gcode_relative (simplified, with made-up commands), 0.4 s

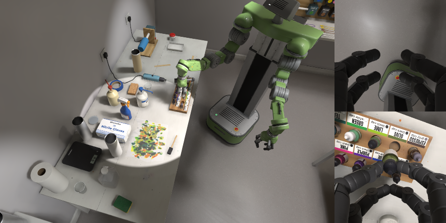R 620 -262 152, -1 0 -100, 65 76 -1, 12, tips 19 -14 146, 18 14 146, -18 5 144, -18 -7 143. L 559 395 122, 1 0 -100, 39 -92 0, 28, tips 19 22 146, 18 -22 146, -18 -22 146, -18 22 147. Base. Camera 1414 376 1328, -41 -40 -82, -71 70 1

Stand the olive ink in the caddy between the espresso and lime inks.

T1 G91 G1 X4.9 Y9.5 Z-0.8 A0.1 B0.1 C1.4 S0.0
T2 G91 G1 X0.1 Y0.4 Z-0.2 A0.0 B0.0 C0.0 S28.0
